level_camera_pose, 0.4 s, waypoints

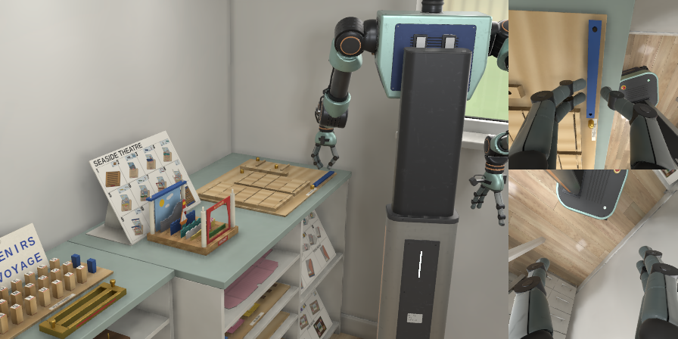R 793 813 1948, 0 100 0, -23 0 97, 126, tips 0 -75 146, 12 74 147, -12 74 147. L 294 811 2446, 0 100 0, 88 0 -47, 20, tips 0 19 145, 12 -18 147, -12 -19 147. Base. Camera 882, 0 32 95, 100 0 0
R698703737500600500477500597126t500500500i500500500m500500500 L573703861500600500588500453020t500500500i500500500m500500500 B500500500

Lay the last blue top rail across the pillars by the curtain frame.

L573714861500600500588500453020t500499500
